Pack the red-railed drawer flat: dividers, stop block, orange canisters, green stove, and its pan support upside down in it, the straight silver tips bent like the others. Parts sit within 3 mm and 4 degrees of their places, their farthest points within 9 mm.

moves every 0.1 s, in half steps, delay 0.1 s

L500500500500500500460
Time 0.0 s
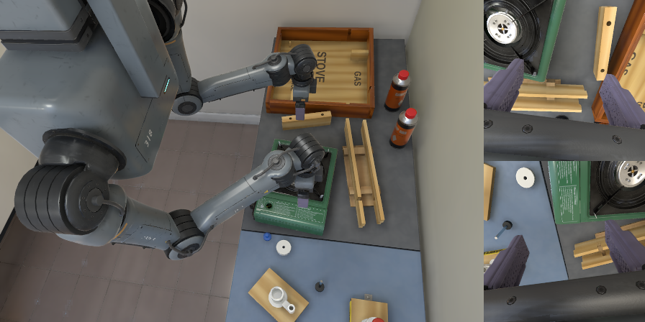C559 R517741365500600500517500599094e440695319 L522746446500600500517500599094e434698428

R497510492 L502506492500506500460
R494524479 L504516482500514500460
R491548460 L509534464500526500500
R487572440 L513550446500538500500
R480588426 L516560435500548500460
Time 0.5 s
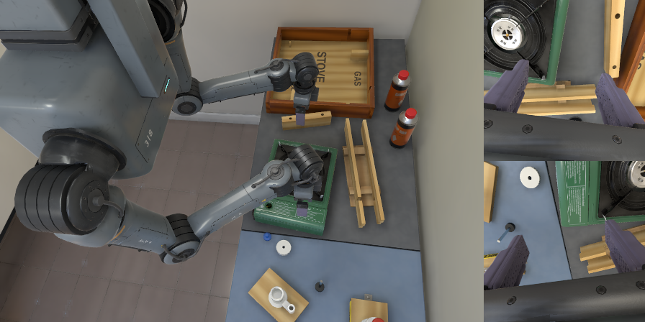C559 R516749359500600500517500599094e437696317 L524752440500600500532500595076e434699428

R479596421 L519566429500554500470
R482594422 L520566427498554499500
R483590425 L519566425498554499500
R485574439 L518568426500554500500
R490550457 L520568427500554500500
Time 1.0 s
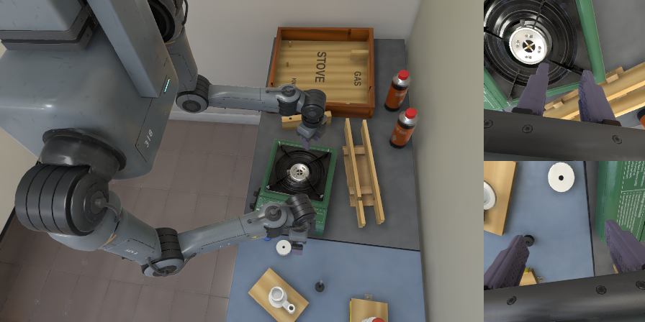C559 R510775338499600500517500599094e428698310 L529770420499600500574500567038e440699430

R495526478 L521564430498552499500
R497510492 L520560432498550499500
R498502499 L513550446498542499500
L509534462498528499500
L504518478498516499500
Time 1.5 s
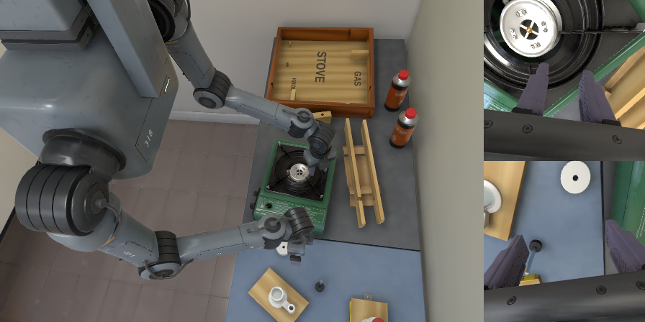C559 R510780333500600500517500599094e427698309 L534786403499600500596500528038e454697431

hold
hold
hold
B501504497
L500500500 B505514489
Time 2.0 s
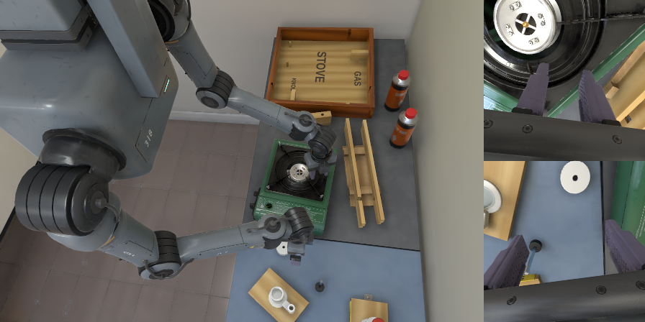C559 R509780333500600500517500599094e427698309 L534788401500600499597500523038e457697430

B511527478
B516539468
B519547460
B521552456
B522554455
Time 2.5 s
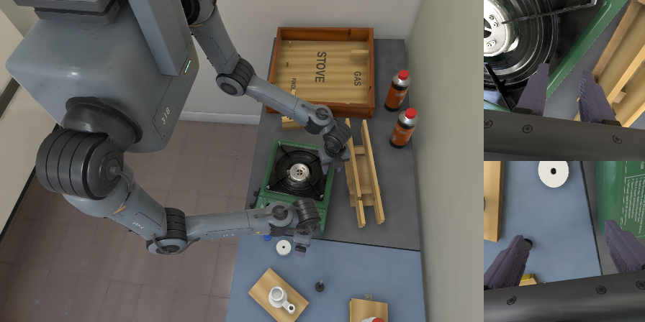C559 R516780341500600500528500596094e430698323 L548788405500600500599500512038e472697441

B522552456
B520547460
L499500497500500500500 B516539467
B511527477
B505514488
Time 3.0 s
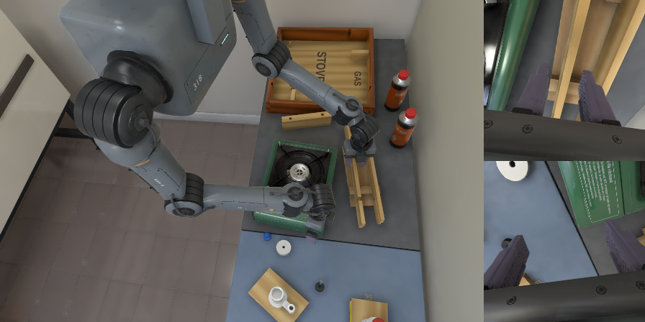C559 R527780350500600500542500591094e439698346 L568788409500600500600500497038e499697456

hold
hold
hold
hold
hold
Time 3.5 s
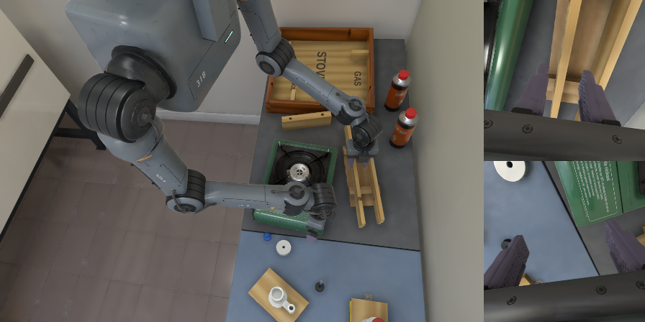C559 R527780350500600500543500590094e441698349 L569788409500600500600500496038e503697458

hold
L499508502
L500520504
L498532508500498500500
L500542509
L499544506
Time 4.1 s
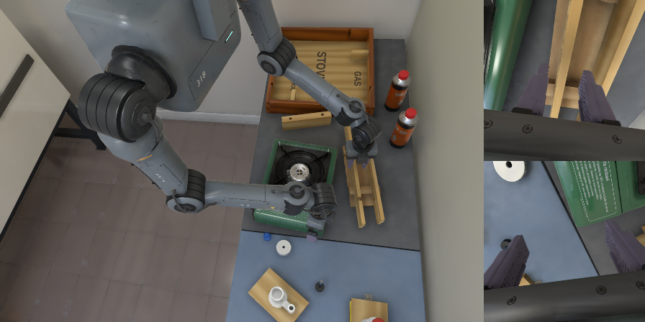C559 R527780350500600500543500590094e441698349 L569792410500600500600500497038e504697458

L500538504
L499526502
L500516500
L501508498
hold
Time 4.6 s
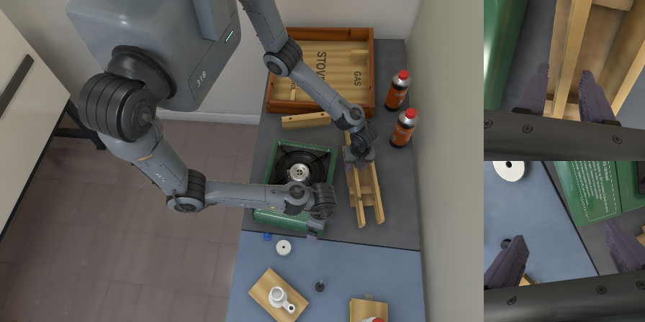C559 R527780350500600500543500590094e441698349 L569801411500600500600500497038e509695455

hold
L498500499500500500462
hold
L500500500
hold
hold
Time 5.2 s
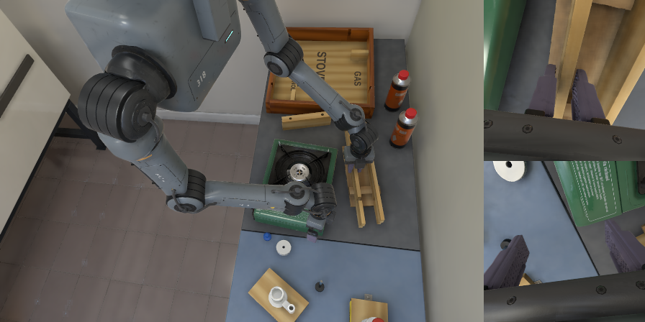C559 R527780350500600500543500590094e441698349 L569801411500600500600500497016e509695455

hold
hold
hold
R495492488499500497500 L500490500
R488482474 L500476500
R478470454496500494500 L498454499
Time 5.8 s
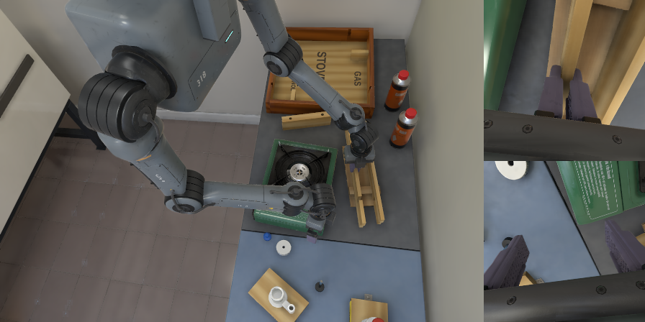C559 R526779349501600500543500590094e440698349 L569800411500600500600500497011e508695455

R474458439495500491500 L501432503
R468454429495500491500 L502422514
R468452424496500489500 L505422531
R469452427494500490500 L508438562500502500500
R470456434495500491500 L510458589
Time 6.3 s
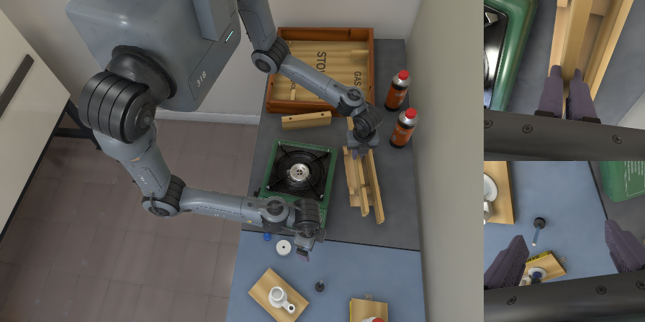C559 R518766330510599496543499590094e426698347 L569781416500600499600500497011e499698462

R477466451496500494500 L514474609502504501500
R486478469497500496500 L516480619
R495490482 L515482621500504500500
L514482622500504500500
L514482622
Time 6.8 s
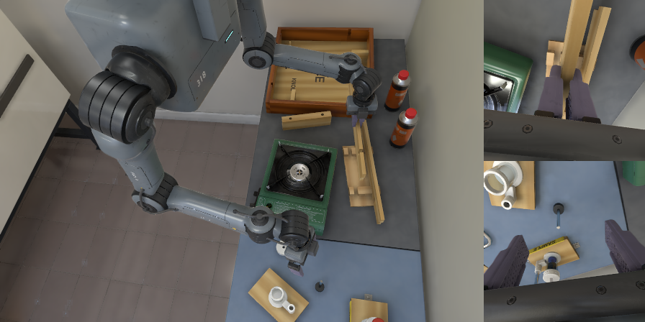C559 R514760320514599494543500590094e420698350 L573774447500600499600500493011e491698468

L515482621500504500500e500500504
L515482621e509498504
L515482621502504501500e521498512
L516480621
L514480622502504501500
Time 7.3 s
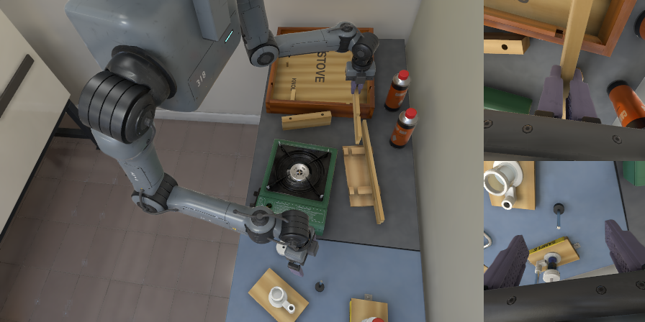C559 R514760320514599493543500590094e420698350 L577769481500600500599500489011e492698470

L514480622501504498500
L514482622500504500500
L515480621500504500500
L516480619
L513482615502502501500
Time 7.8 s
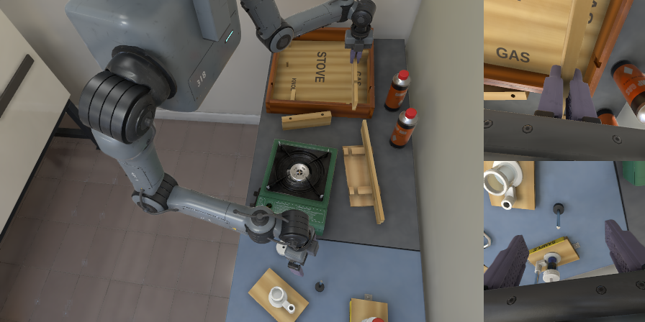C559 R514760320514599493543500590094e420698350 L580764515500600499599500485011e504694481

L513482606502504501500
L512484581
L506490552
L502498523
L501500507
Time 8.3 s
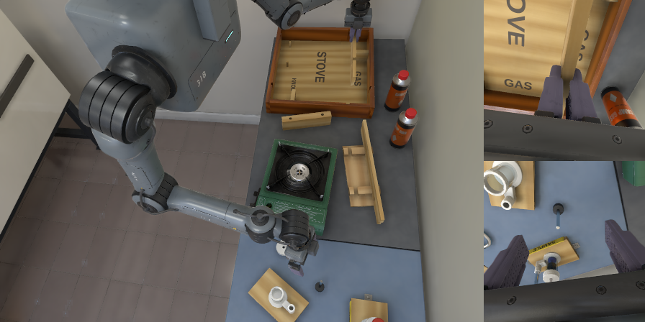C559 R514760321514599493543500590094e420698350 L583760537500600500599500484011e512686497

hold
hold
hold
hold
L498500499
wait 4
R500508500e496508498 L500508500e498512495
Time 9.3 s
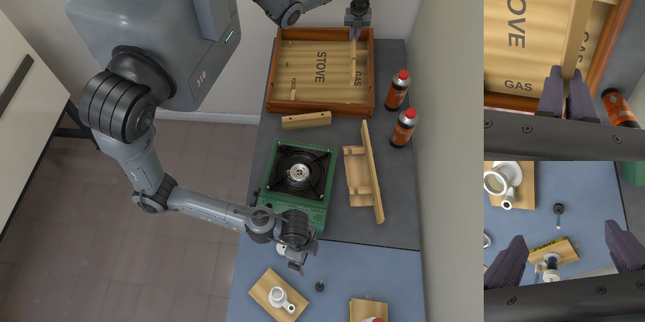C559 R514760320514599493543500590094e420698350 L583761537500600500599500484011e512686498

R500524500e496524498 L500524500e498528495
R500540500e498538499 L500540500e498538499
R500550500e498542499 L502548501e498540504
R500550500e499540497 L502548501e498540504
R500542500e498540499 L500542500e499540502
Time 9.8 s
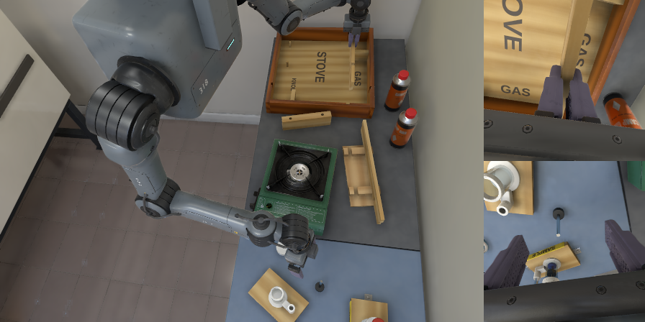C559 R514768320514599493543500590094e420705349 L583769537499600500599500484011e512693497

R500538500e497540501 L500538500e498540499
R499538502e497540501 L500536500e498540499
R500532500e499540502 L500532500e499542497
R500518500e498532504 L500518500e500534496
R502504501
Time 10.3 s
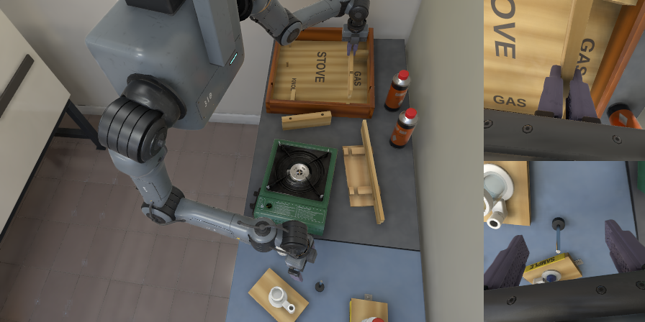C559 R514779320514599493543500590094e420716349 L582780537500600500599500484011e512704497

hold
hold
hold
hold
L499504502500502500500
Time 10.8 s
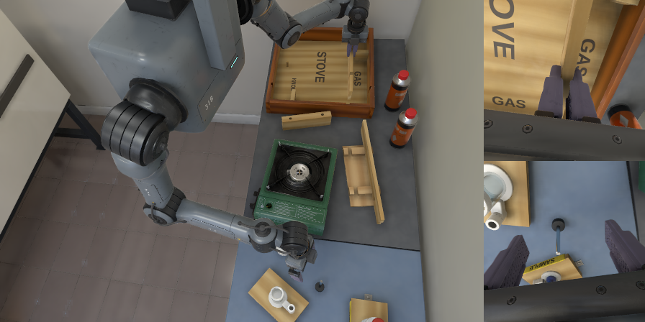C559 R514780321514599493543500590094e420718349 L583781537500600500599500484011e512706497

L499510502
L499522502
L498532499
L498538499
L500540500
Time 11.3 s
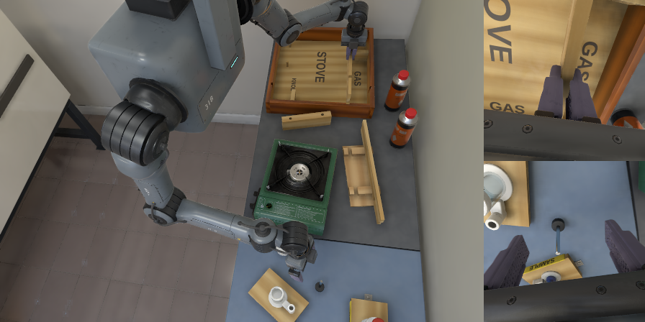C559 R514780321514599493543500590094e420718349 L582786537499600500598501483011e512705499

L501536503
L500528500
L500516500
L500508500
L500504500501502498500
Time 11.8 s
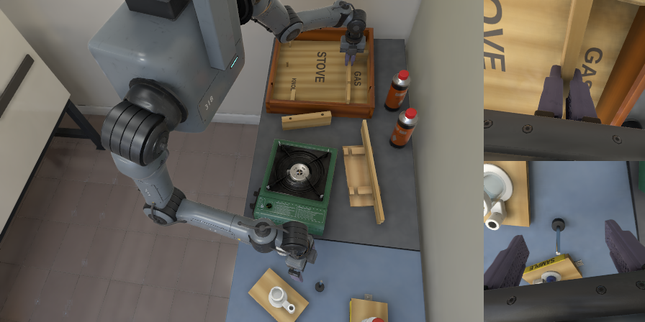C559 R514780320514599493543500590094e420718349 L582794537499600500599500483011e513704501

hold
hold
hold
L499504502
L499510502
L500518500
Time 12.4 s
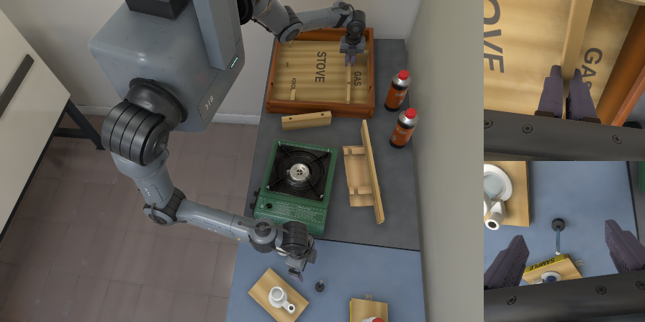C559 R514780321514599493543500590094e420718349 L582795537500600500599500483011e513704501

L500524500
L500524500
L500518500
L500510500
L499506502
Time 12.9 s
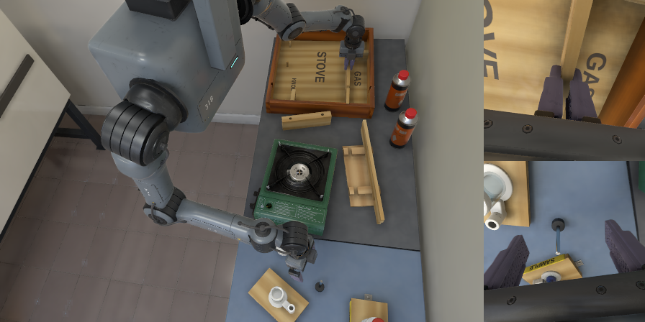C559 R514780321514599493543500590094e420718349 L582801537500600500598500483011e516702502

hold
hold
hold
L498502499500500500519
hold
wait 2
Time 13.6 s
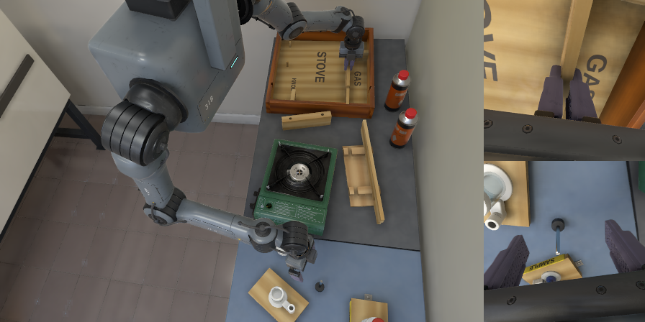C559 R514780321514599493543500590094e420718349 L582801537500600500599500483012e516702502

hold
hold
hold
hold
L502488501
L503472499
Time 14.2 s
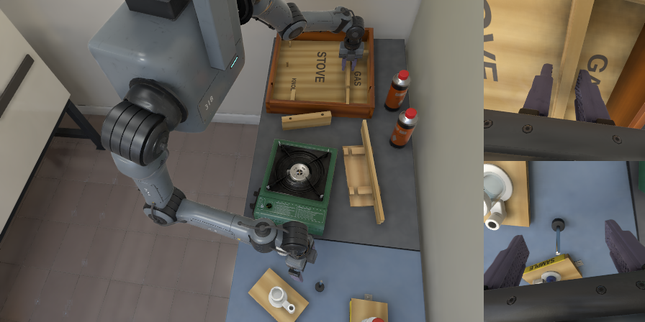C559 R514780321514599493543500590094e420718349 L582801537500600500598500483030e516702502

L500454496
L499442488e476520481
L499446466
L501458438499498502508
L500478409
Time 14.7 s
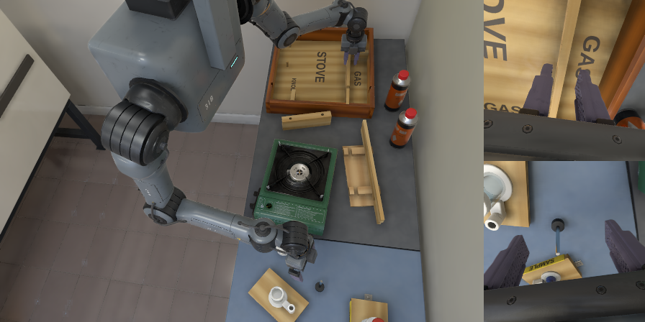C559 R514780321514599493543500590094e420718349 L582788532500600500599500483030e510706498

L502494387500498500500
L500502376500496500500
L500502376
L500502376500498500500
L500502377500496500500
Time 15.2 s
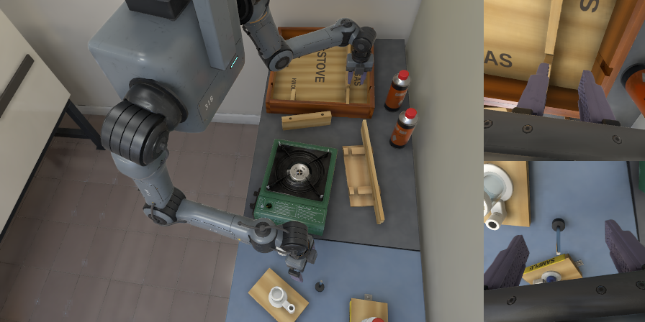C559 R514780321514599493543500590094e420718349 L583786500500600501599500485038e503715480

L500502377
L502502377498498499500
L501502378498496499500
L501502378
L501502378499498502500
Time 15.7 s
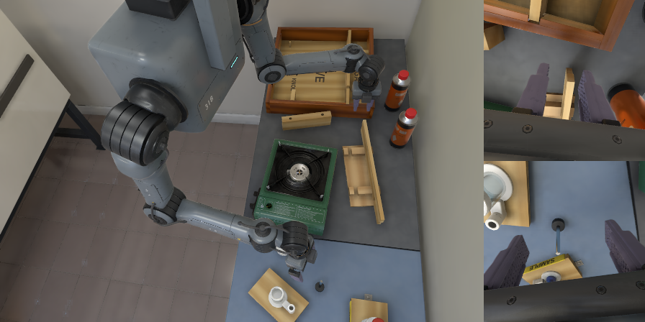C559 R514780321514599493543500590094e420718349 L583787466500600500599500489038e498717469

L501502378500496500500
L501502378
L500502377498498499500
L501502378497496501500
L502502377
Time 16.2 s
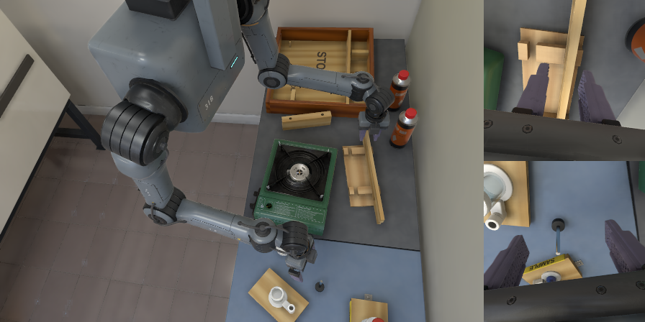C559 R514780321514599493543500590094e420718349 L583787432500600500600500492038e501717463

L501502378500498500500
L500500377500496500500
L500500377
L501500378498498499500
L501500385498496499500
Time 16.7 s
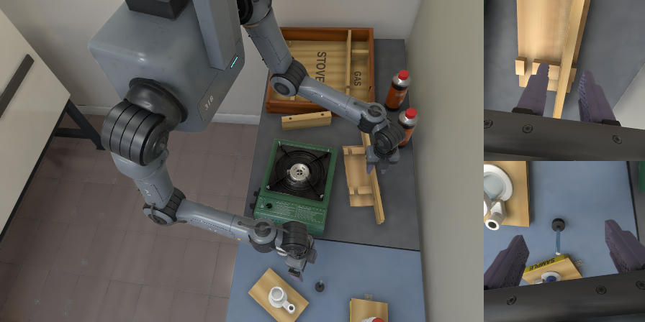C559 R514780321514599493543500590094e420718349 L584788398500600500600500495038e512714451

L501500394
L499500420500498500500
L501500447
L500502478
hold
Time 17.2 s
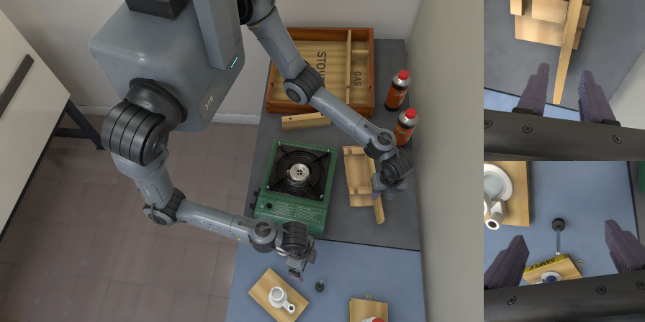C559 R514780320514599493543500590094e420718349 L584788376500600500600500497038e522706436

L500500500
hold
L500500500
L500508500
L500520500
L500532500
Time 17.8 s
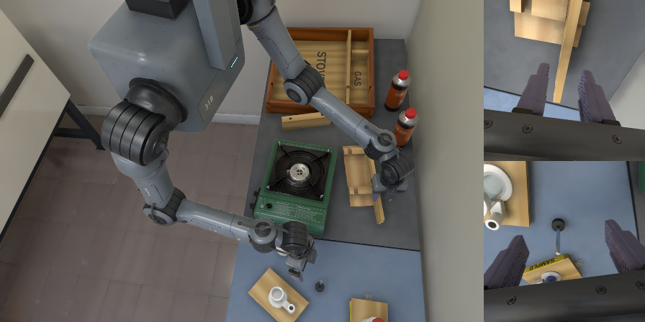C559 R514780321514599493543500590094e420718349 L584789375500600500600500497038e522706435

L499542497
L498544499
L500538500
L500528500
L500516500
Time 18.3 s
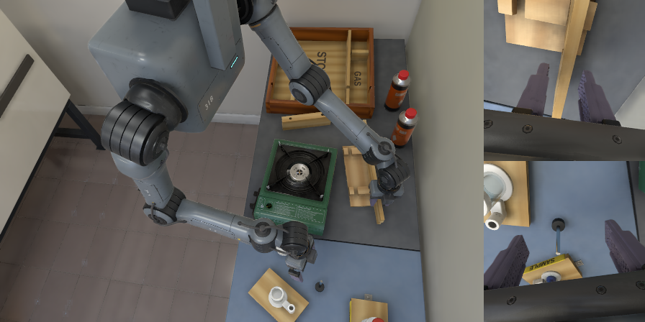C559 R514780321514599493543500590094e420718349 L584799375500600500600500497038e527702431

L500506500
hold
hold
L500500500500500500462
hold
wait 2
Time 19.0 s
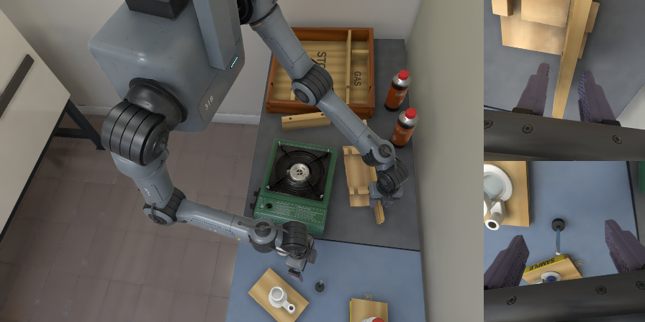C559 R514780321514599493543500590094e420718349 L584801375500600500600500497038e528700429

hold
hold
hold
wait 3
L500492500
L500480500
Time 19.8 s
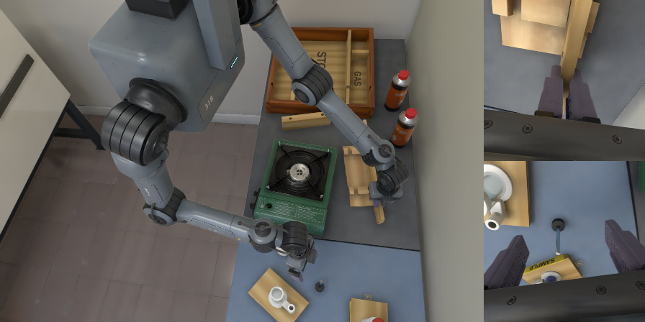C559 R514780321514599493543500590094e420718349 L584801375500600500600500497011e528700429

L500460500
L500442500
L500430500
L502428501
L500440500
